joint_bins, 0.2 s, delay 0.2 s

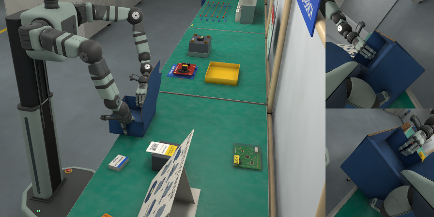R joints 94 16 9 85 -28 -16 -99, 438 -132 14, 2 0 -100, 0 100 0, 3, tips 13 32 103, 18 48 104, 3 49 104, -10 49 101. L joints 90 27 18 88 -29 -19 -104, 426 113 35, 2 -21 -98, -6 97 -22, 3, tips 12 -30 102, 18 -45 105, 1 -47 105, -10 -49 101. Torso joints 837. Base. Camera 932 -1543 940, -20 86 -47, 97 23 2

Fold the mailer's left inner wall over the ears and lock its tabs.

128 128 128 128 128 128 128 0 128 128 128 128 128 128 128 128 128 128 128 128 124 125 129 123 129 128 129 0 127 133 130 128 124 130 128 127 129 128 128 128 128 128 128 128
